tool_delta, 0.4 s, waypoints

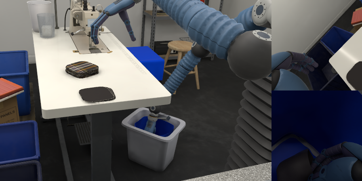R 171 1177 1704, 15 96 25, -50 29 -82, 24, tips 15 22 144, 23 62 142, 6 62 142, -10 61 138. L -59 301 1050, 0 100 0, 96 0 29, 116, tips 15 27 139, 23 -111 142, 6 -111 142, -11 -111 137. Camera 1307, 2 43 90, 100 -5 0

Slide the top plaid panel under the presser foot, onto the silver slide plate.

R500497489500500500506t500495500i500503500m500504500r500506500 L500500500
